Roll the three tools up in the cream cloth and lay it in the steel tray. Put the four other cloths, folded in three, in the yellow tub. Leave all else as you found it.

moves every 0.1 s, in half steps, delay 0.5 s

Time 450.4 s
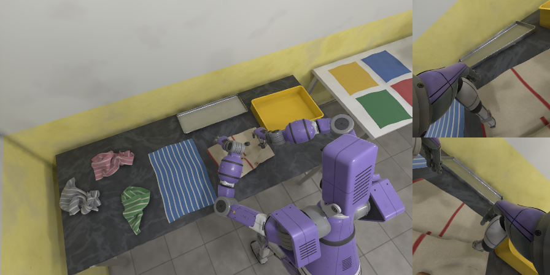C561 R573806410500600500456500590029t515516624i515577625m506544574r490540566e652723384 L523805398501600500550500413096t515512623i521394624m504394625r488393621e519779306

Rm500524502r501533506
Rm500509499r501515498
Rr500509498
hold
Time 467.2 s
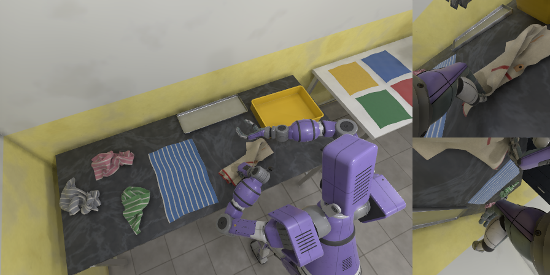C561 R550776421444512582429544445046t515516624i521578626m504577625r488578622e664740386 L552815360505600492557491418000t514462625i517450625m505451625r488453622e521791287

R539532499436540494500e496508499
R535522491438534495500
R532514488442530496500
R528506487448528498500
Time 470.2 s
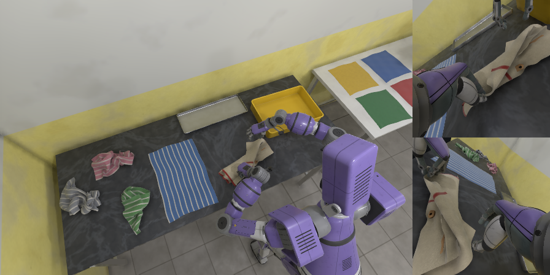C561 R572812417501600500400501494046t515516624i521578626m504577625r488578622e658756384 L552815360505600492557491418000t514462625i517450625m505451625r488453622e521791286

R500506500
R500500500
hold
hold
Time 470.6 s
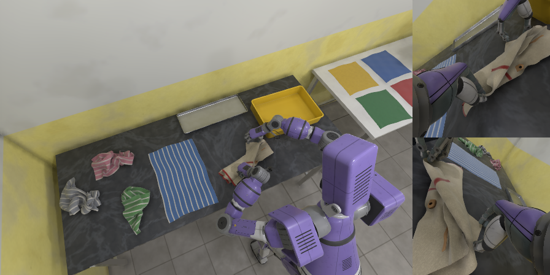C561 R571823417501600500400501493046t515516624i521578626m504577625r488578622e655761382 L552815360505600492557491418000t514462625i517450625m505451625r488453622e521791287

R500504500
R500510500
R500514500
R500514500
R502514501m500501500
R502512501
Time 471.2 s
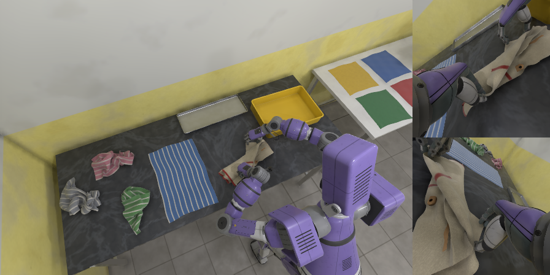C561 R571825417501600501400501493046t515516624i521578626m504577625r488578622e654762381 L552815360505600492557491418000t514462625i517450625m505451625r488453622e521791286

R502510501t501501501
hold
hold
R503510499m500501501
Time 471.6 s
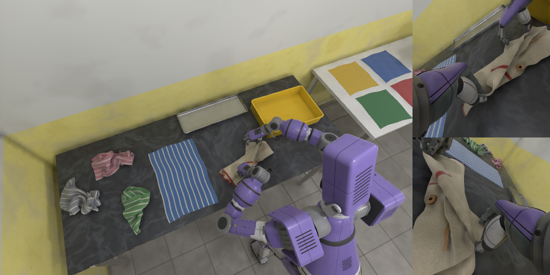C561 R571826417500600501400500493045t515516624i521577625m504576625r488578622e654763381 L552815359505600492557491418000t514462625i517450625m505451625r488453622e521791286

hold
hold
Rt500503500i500499500m500499501r500498500
Rt500506500i500495500m500495500r500495500
R502508501r500495500
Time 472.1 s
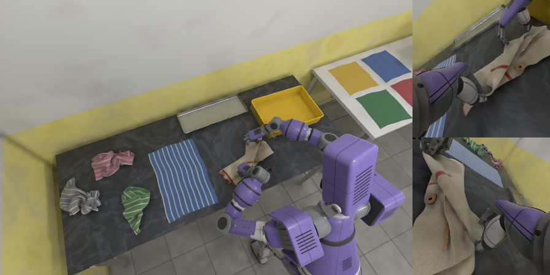C561 R571826417501600501400501493045t515516625i521577625m504577625r488578622e654763381 L552815359505600492557491418000t514462625i517450625m505451625r488453622e521791286

Rt500506500i500495500m500495500r500495500
Rt500506499i500495500m500495500r500495500
Rt500506499i500495500m500495500r500495500
Rt500505500i500495500m500495500r500495500
R503508499t500504500i500495500m500495500r500494500
Rt500504500i500495500m500495500r500494500
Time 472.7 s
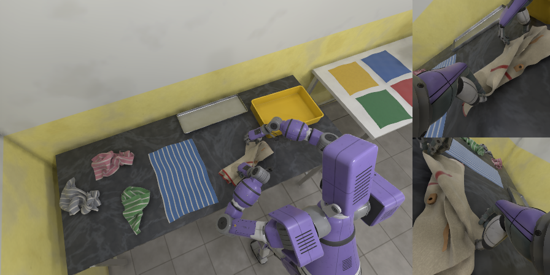C561 R571826417501600501400501493037t515520625i521573625m504573625r488573622e654762381 L552815359505600492557491418000t514462625i517450625m505451625r488453622e521791286

Rt500505500i500495500m500495500r500494500
Rt500505500i500495500m500495500r500494500
Rt500505500i500495500m500495500r500494500
Rt500505500i500495500m500495500r500494500
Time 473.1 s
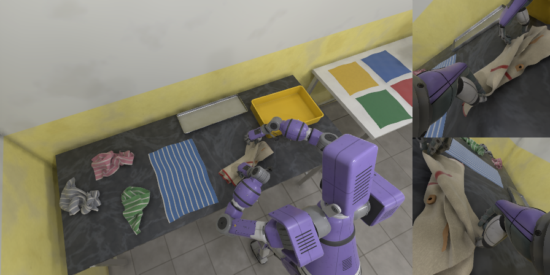C561 R571826417501600501400501493026t515526624i521568625m504566625r488567622e654763381 L552815360505600492557491418000t514462625i517450625m505451625r488453622e521791286

Rt500505500i500495500m500495500r500494500
Rt500505500i500495500m500495500r500494500
Rt500506500i500494500m500495500r500494500
Rt500506500i500494500m500494500r500495499
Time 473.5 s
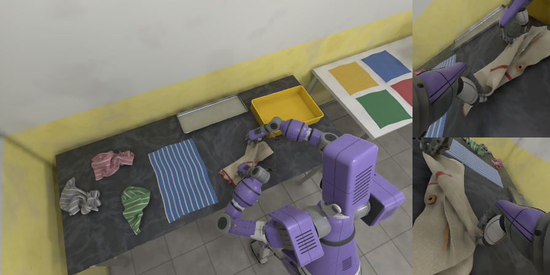C561 R571826417501600501400501493015t515531625i521562625m504560625r488559622e654763381 L552815360505600492557491418000t514462625i517450625m505451625r488453622e521791286

Rt500503499i500494499m500494499
Ri500493498m500493499
Rt501518495i500491497m501495497
Rt503532487i499485493m501492495
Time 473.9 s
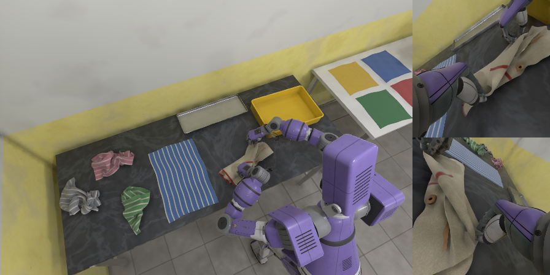C561 R571826417501600501400501493005t515535625i521556626m504555626r488551622e654762381 L552815360505600492557491418000t514462625i517450625m505451625r488453622e521791286

Rt505543478i498478489m501489493
R503508499t505542478
Ri495478489
Ri497476488
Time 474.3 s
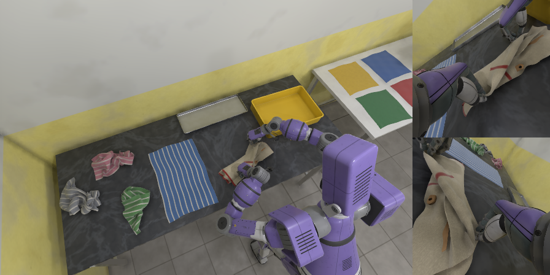C561 R571826417501600501400501493001t515534625i521551626m503550626r488547621e654762381 L552815360505600492557491418000t514462625i517450625m505451625r488453622e521791286

Rt507542478m504487493
hold
hold
hold
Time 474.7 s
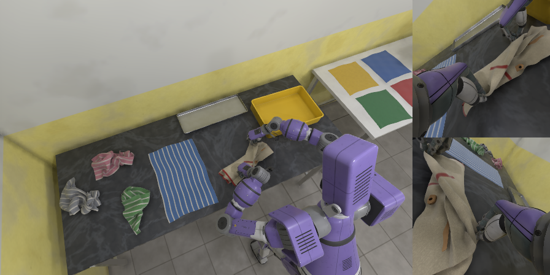C561 R571826417501600501400501493000t513538625i521552626m501551626r488547621e654762381 L552815359505600492557491418000t514462625i517450625m505451625r488453622e521791286

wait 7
R500508500
hold
hold
hold
R502502501500504500500 L496492505
R504496501500510500500 L493484508502500501500
R506488502499514502500 L492476512
R508480503499518502500 L490470516502500501500
R508474503500520500500 L489466519504502501500
R509472503500522500500 L487466519
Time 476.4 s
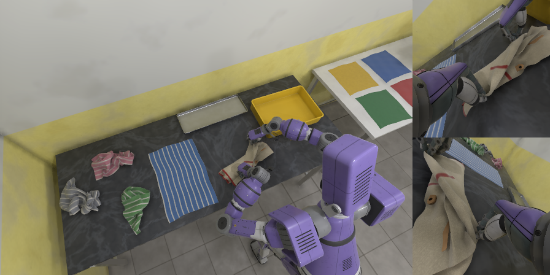C561 R571826417501600501400501493000t514538625i522553626m501552626r487547621e654762381 L552815360505600492557491418000t514462625i517450625m505451625r488453622e521791287

R510474501499522502500i497475488 L487468519504502501500
R511474504499522502500 L487470519
R511474504498522499500 L487472519504500501500
R512474502498522499500 L487476519
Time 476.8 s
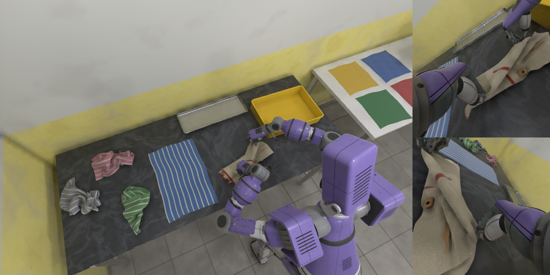C561 R572823418500600500400500505000t514538625i522553626m501552626r488547621e659760383 L550809363504600494557492418000t514462625i517450625m505451625r488453622e520789290

R514474503500524500500i497474487 L487478519501500503500
R516474502500524500500e524474504 L487478519501500503500
R518474502500522500500 L487478519
R518474502500522500500 L488480517504500501500
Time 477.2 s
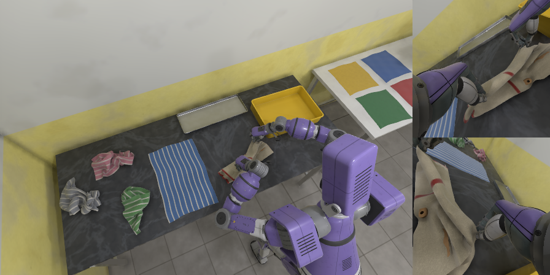C561 R575817418500600500402500521000t513538625i521553626m501551626r488547621e665756384 L547802367503600496556495417000t514462625i517450625m505451625r488453622e520787294

R520476503500522500500 L488482517
R521476501500524500500 L488484517
R519478500500524500500 L488484517502500501500
R518478502501522498500 L490486516503500503500
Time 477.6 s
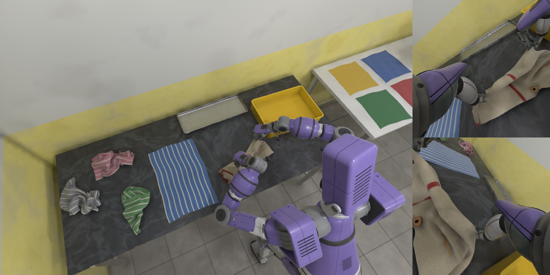C561 R578811419500600500407500537000t513538625i522553626m501551626r488547621e670751385 L544797371502600497556496417000t514462625i517450625m505451625r488453622e519784298

R517480500498522499500m504486493 L490488516
R515482499498522499500 L490490516502500501500
R515482499500522500500 L488492515
R515482499500522500500 L489492513
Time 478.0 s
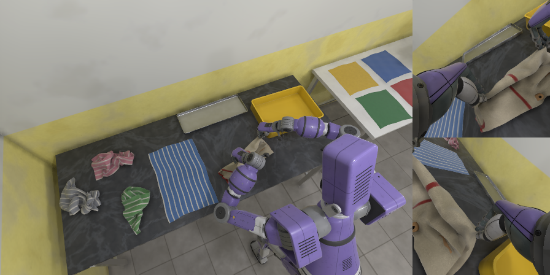C561 R582806419499600500415500553000t513538625i522552626m501551626r488547621e675749385 L542794375501600499556498417000t514462625i517450625m505451625r488453622e519782300

R515484499500522500500e508486501 L491492514
R515486499501522498500 L492494512
R514488497501520498500 L494496511
R510488497500518500500 L494496511
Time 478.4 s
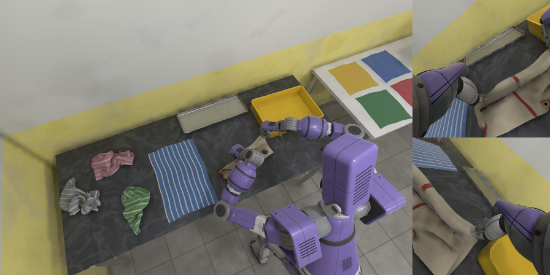C561 R586802419500600499425500566000t513538625i522552626m503552627r488547621e677747385 L539791378500600500556500417000t514462625i517450625m505451625r488453622e519781302

R507492498500514500500 L495498507
R505496498500510500500 L496500505
L499500502
hold
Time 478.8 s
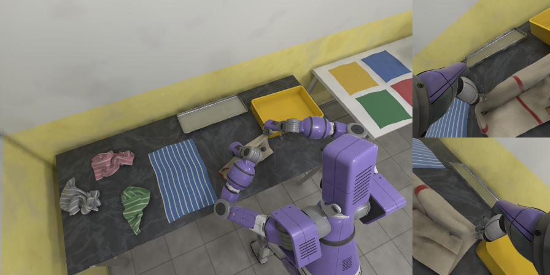C561 R589799419500600500437500577000t513538625i522552626m503552627r488547621e679745385 L537790381500600500556500417000t514462625i517450625m505451625r488453622e519780304

hold
hold
hold
hold
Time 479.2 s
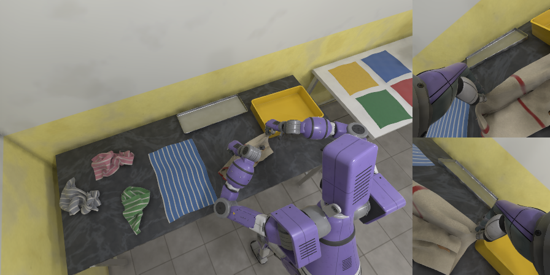C561 R590797418500600500444500583000t513538625i522552626m503552627r488547621e679744385 L536789382500600500556500417000t514462625i517450625m505451625r488453622e519779305

hold
hold
hold
hold
R506498494 L503500492
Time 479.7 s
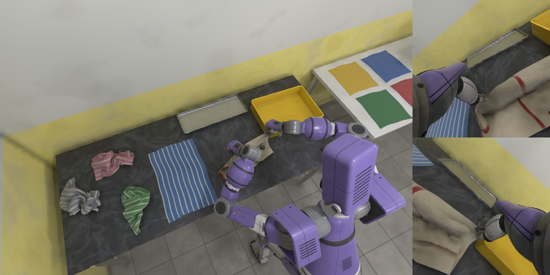C561 R590797418500600500444500583000t513538625i522552626m503552627r488547621e679744385 L537789382500600500556500417000t514462625i517450625m505451625r488453622e519779305

R511496487498500499500 L507500481e493498491
R516496478 L513500471498500499500e490500486
R518496473497500497500 L515502465496500499500e493502483
R520496467497500497500 L517504459496500499500e488496479
R522498463497500497500 L518506455496502499500e480488474
R524504462495500496500 L518510455495502496500e476484472
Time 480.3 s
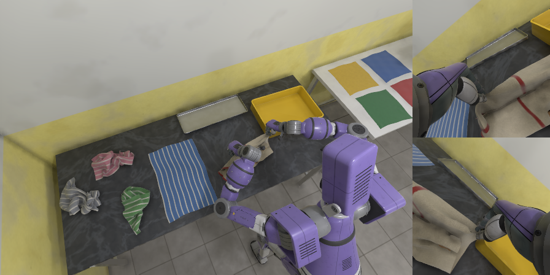C561 R592797417500600499444500583000t513538625i522552626m503552627r488547621e680744384 L537789381500600500556500417000t514462625i517450625m505451625r488453622e518779304

R522508463495500496500 L519514458495500496500e477482475
R521516465495500496500 L518522462495500496500e480482474
R518520466495500496500 L517528464494500498500e484486473
R517522470495500496500 L516534467495500496500e490496473
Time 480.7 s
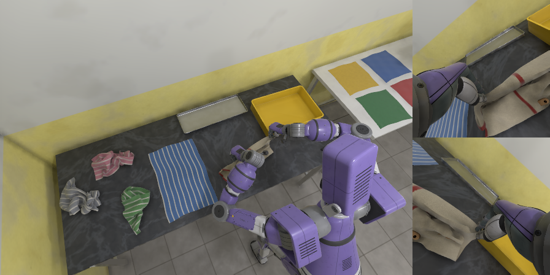C561 R596796410502600498444503583000t513538625i522552626m503552627r488547621e685744384 L541790372501600498556498417000t514462625i517450625m505451625r488453622e515778299

R517526470495500496500 L515536469495500496500
R517528470495500496500 L513536469495500496500
R518526468495500496500 L514536467494500498500
R518526468495500496500 L516536467494500498500
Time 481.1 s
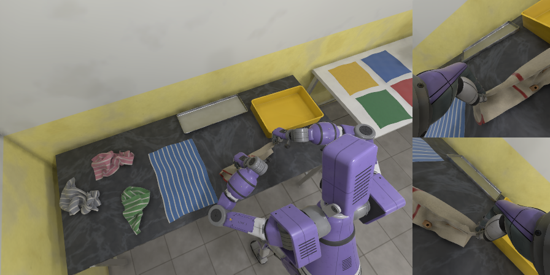C561 R600799402504600494444507582000t513538625i522552626m503552627r488547621e688744383 L545795363503600495556494417000t514462625i517450625m505451625r488453622e511775293

R518528468495500496500 L515536469495500496500
R517530470495500496500 L515536471495500496500
R515532469495500496500e508508496 L515538471495500496500
R514530473 L511536474495500496500
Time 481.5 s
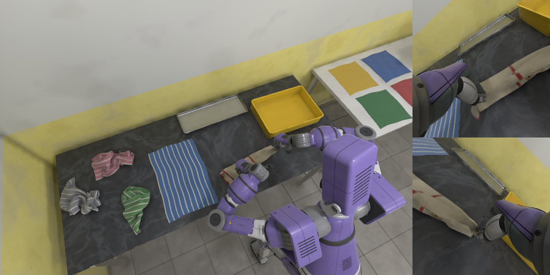C561 R603804395506599491444511582000t513538625i522552626m503552627r488547621e690747382 L548802357506599492555490417000t514462625i517450625m505451625r488453622e511777288

R512524479496500499500 L509530480
R509520482 L508524484496500499500
R507514487499500497500 L506516489
R505508493499500497500
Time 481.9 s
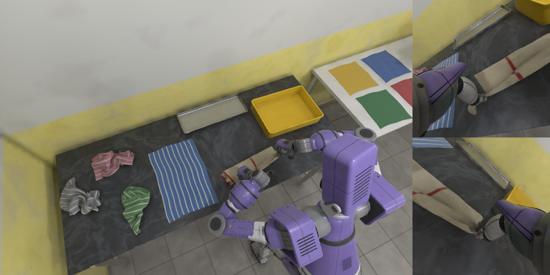C561 R607811388509599487444515582000t513538625i522552626m503552627r488547621e692750380 L552810350508599488555485418000t514462625i517450625m505451625r488453622e511780283

L501502498
hold
hold
hold
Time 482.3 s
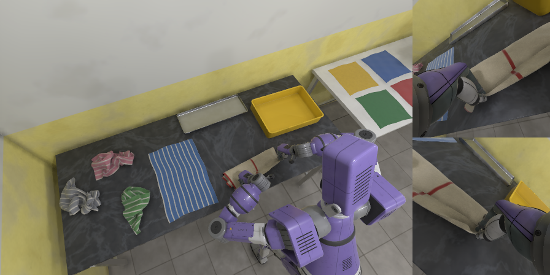C561 R609815384510599486445517581000t513538625i522552626m503552627r488547621e693752380 L553815346509599486555483418000t514462625i517450625m505451625r488453622e512781279

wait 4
R501508496503502503500 L501508496502500501500
R505516493505502504500 L504514495505502504500
R506522489507502505500 L506520494507502505500
R506524489509502505500 L506524494507502505500
R504524489509504505500 L505526493509502505500
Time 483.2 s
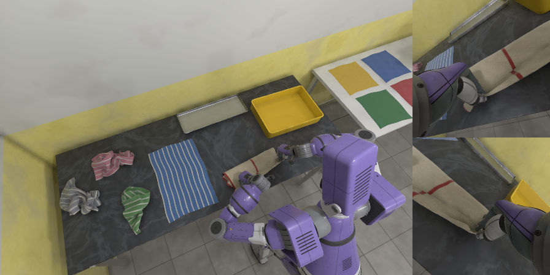C561 R609815384510598485445518581000t513538625i522552626m503552627r488547621e693752380 L553816346509599486555483418000t514462625i517450625m505451625r488453622e512781279

R503524491509504505500 L505524493509502505500
R503522492507502505500 L504520495507502505500
R502516494505502504500 L503514497505502504500
L501508498
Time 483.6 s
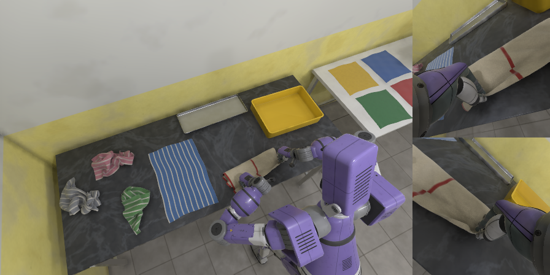C561 R610820382507599490446512583000t513538625i522552626m503552627r488547621e694755378 L554820345507599490554488417000t514462625i517450625m505451625r488453622e513783276

hold
hold
hold
hold
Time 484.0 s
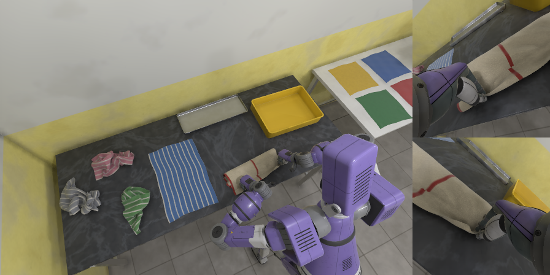C561 R610824381503600495447506585000t513538625i522552626m503552627r488547621e695759377 L555824344503600495553494416000t514462625i517450625m505451625r488453622e513784273

hold
hold
hold
Ri496475488
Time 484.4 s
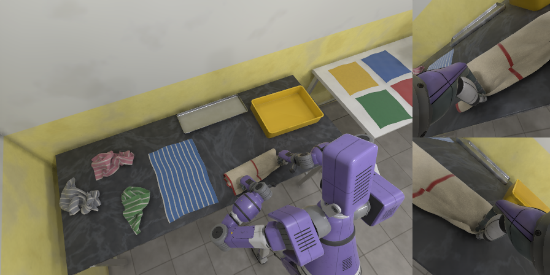C561 R610824381503600495447505585000t513538625i522552626m503552627r488547621e695759377 L555824344503600495553494416000t514462625i517450625m505451625r488453622e513784272

Rt505532485i497483492m502492494r500504501 Lt503483493i502510496m500500499r499496500
Rt503509495i498500498m501505498r500511501 Lt502498498i503496500m499490501r499487501
Rt502491499i499513499m501511498r500515501 Lt501510500i502488500m500484501r500483500
Rt501486499i499513499m500513499r500517501 Lt500512500i502483501m500484501r501488500
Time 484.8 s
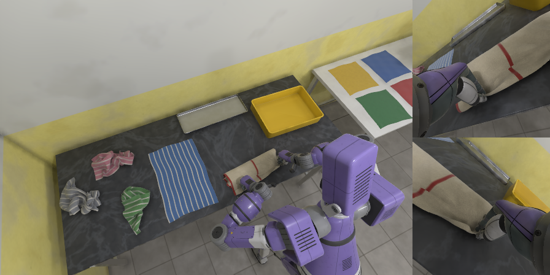C561 R610824381503600495447505585000t513538625i522552626m503552627r488547621e695759377 L555824344503600495553494416000t514462625i517450625m505451625r488453622e513784272

Rt501484500i499514499m500512500r500511499 Lt500512501i501486500r501491499
Rt500493501i500506500m500506501r500505499 Lt500505500i501494500
Ri500502500m500501500 Lt500501500m500499500
Rm500499500
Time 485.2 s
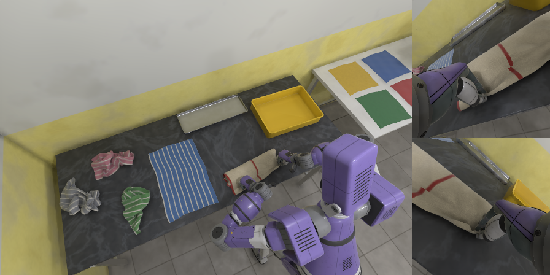C561 R610824381503600495447505585003t514539623i521556626m504558625r487557622e695759377 L555824344503600495553494416005t515463624i520445625m504442625r487441622e513784272

Rt500501500i500499500
hold
hold
hold
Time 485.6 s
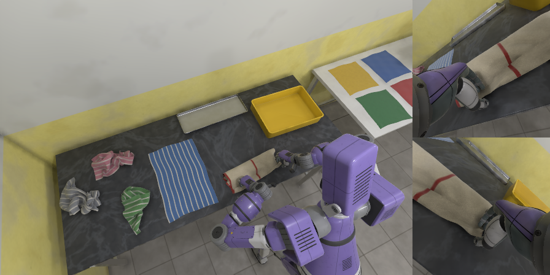C561 R610824381503600495447506585028t515525625i521568625m504568625r487568621e695759377 L555824344503600495553494416027t515474624i521432626m504432626r488433621e513784272

hold
R502484494t500495500i500505500m500505500r500506500e501488504 L501484498495502496500t500504500i500496500m500496500r500495500
R501466490t500489500i500511500m500511500r500511500e500478506 L501466498490502492500t500510500i500490500m500490500r500490500e487484519
R497452490498500499500t500485500i500516500m500515500r500515500 L495452502488502492500t500515500i500485500m500486500r500487500
R489446496t500483500i500517500m500517500r500515500 L488446509488502492500t500517500i500483500m500484500r500485500
R481448500t500482500i500517500m500517500r500517500 L481446519489502494500t500518500i500483500m500483500r500483500
R476454502t500482499i500517500m500517500r500518500 L475452529493502495500t500518500i500484500m500483500r500482500
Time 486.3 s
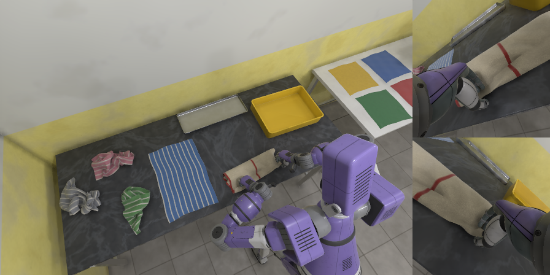C561 R610824381503600495447506585027t515526625i521567625m504568625r487568621e695758377 L555824344503600495553494416027t515474624i521432626m504432626r488432621e513784273

R476464506500502500500t500485499i500514500m500515500 L477464530495502496500t500517499i500485499m500484500r500483500
R480474508r500509500 L480476525496500499500
R490486505i500503500r500505500 L489488513498500499500i500496499
Rt500499500
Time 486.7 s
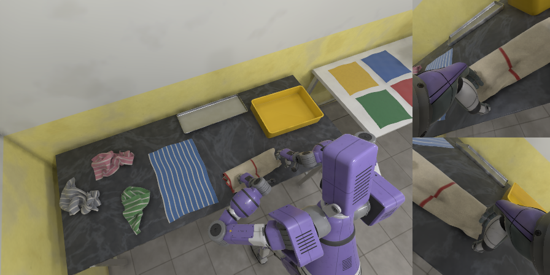C561 R609813379503600495447506585063t515508625i521587625m504586625r487586622e694754379 L554814345509599486551484416062t515491625i521414626m504415626r488415622e510779279

L498500499500500500500
L500500500
R498502499 L499500502
R489500500504502501500 L492500504505500504500
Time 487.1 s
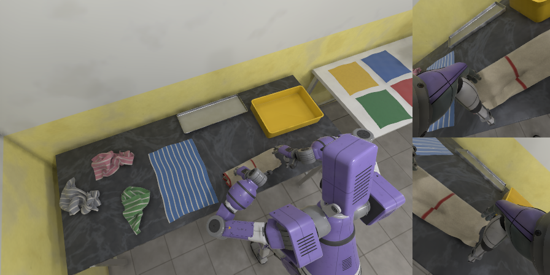C561 R605807380503600495448506585096t515490624i521604625m504604625r487603622e690751381 L549807351511598483550480416096t515510624i521396625m504397626r488396622e509777283

R480498503508502503500 L485500505511502506500
R469498504513502507500e468502508 L478500507514504509500
R458498504516504510500 L475500510519504511500
R454498505517504511500 L473502511523502513500
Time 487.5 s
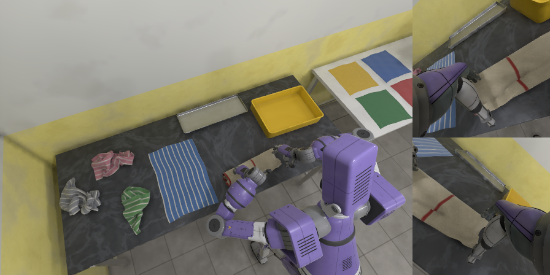C561 R604806380503600495448506585096t515490624i521602625m504604625r487605622e690751381 L549806351511598483550479416096t515511623i521398626m504396626r488396622e509777283

R454500503519504511500 L473502511525502513500
R453500502521504512500 L474502512526504516500
R453500500521504512500 L477504511526504516500
R456502497521506512500 L480506510524504515500
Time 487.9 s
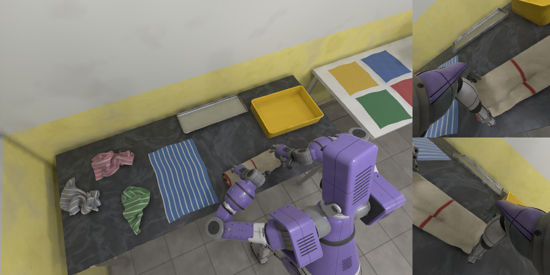C561 R598806381498600503450497586096t515490624i521602626m504604625r487605622e683752383 L545806353504600493549491413096t515511623i521398626m504396626r488396622e508775278

R459502496521506512500 L484508509524504515500
R462508495521502512500e455520495 L487510508527502514500e500496470
R464516494523500513500e458520492 L491514507525500513500
R469522493523500513500 L492520504523500513500
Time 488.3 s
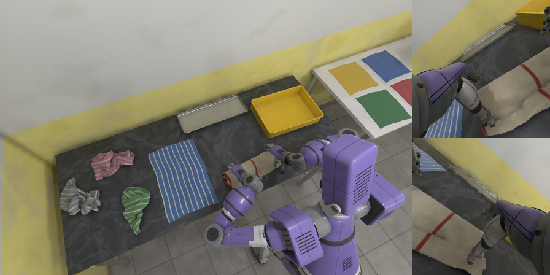C561 R588806383491598518453480586096t515490624i521602626m504604625r487605622e673757383 L539807356494599511547513413096t515511623i521398626m504396626r488396622e506773270

R475526493520500509500 L494522504520500509500
R481522493514500507500 L497518503516500508500
R487516495509498505500 L499512502511500506500
R494508498 L500506500505500504500
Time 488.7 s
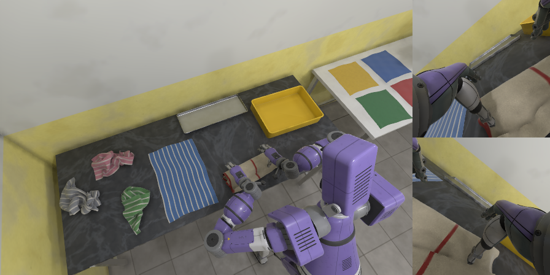C561 R579807382483593534458462583096t515490624i521602626m504604625r487605622e663762382 L535809359484594530543534416096t515511623i521398626m504396626r488396622e507773264

R499504497502500501500 L500502500502500501500
hold
R500500500
hold
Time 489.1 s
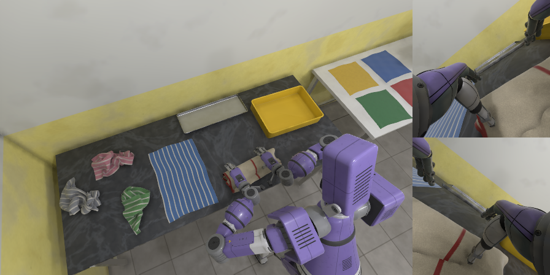C561 R574811382478587544460451578096t515490624i521602626m504604625r487605622e658767380 L535812360479589541540546421096t515511623i521398626m504396626r488396622e509775260

hold
R501500503
hold
hold
hold
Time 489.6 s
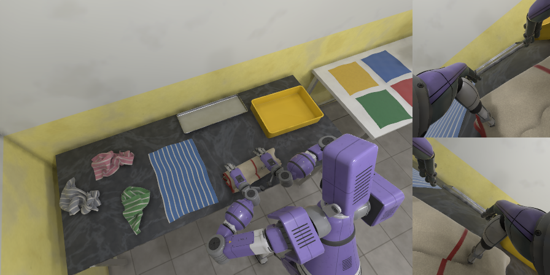C561 R574812381478587545460450577096t515490624i521602626m504604625r487605622e658768379 L535813360478588541540547421096t515511623i521398626m504396626r488396622e509776260

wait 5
R500506500 L500506500502500501500
R501512498 L501512498
R502518494 L505520493504500501500
R503520491 L506522489504500501500
R505522487e495510496 L508522484504500501500
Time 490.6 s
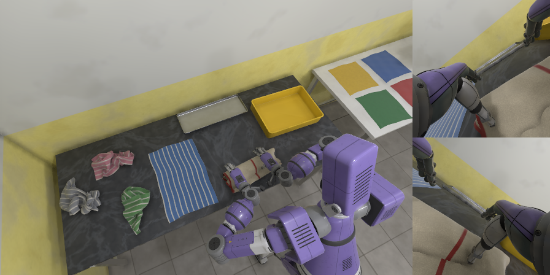C561 R574812382478587545460450577096t515490624i521602626m504604625r487605622e658768380 L535813360478588541540547421096t515511623i521398626m504396626r488396622e509776260

R506522483 L509518482
R510516478 L513512477502500501500
R514510473 L513506475
R514504473 L513504475
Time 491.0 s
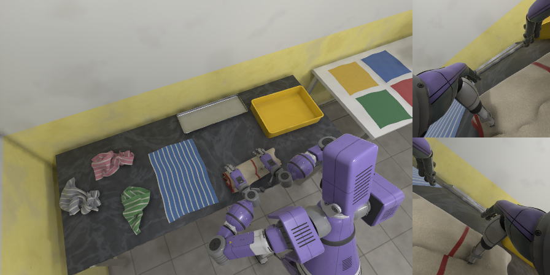C561 R575815381478587545460450577096t515490624i521602626m504604625r487605622e658770379 L535816359478587543540549422096t515511623i521398626m504396626r488396622e510777258

R514502473 L513502475
R515500471e497506497 L511500474
R515502471e497506497 L511502476
R513500475e498506495 L509502480
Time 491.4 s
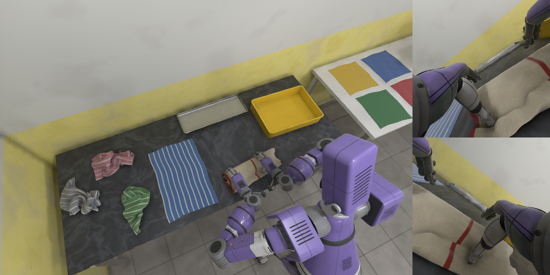C561 R576819376477587545460450577096t515490624i521602626m504604625r487605622e658773377 L538819354477586545540550423096t515511623i521398626m504396626r488396622e511777255

R512502479e499508496 L508500484
R508500484e499506497 L507500487
R506500489 L505502491
R502500494
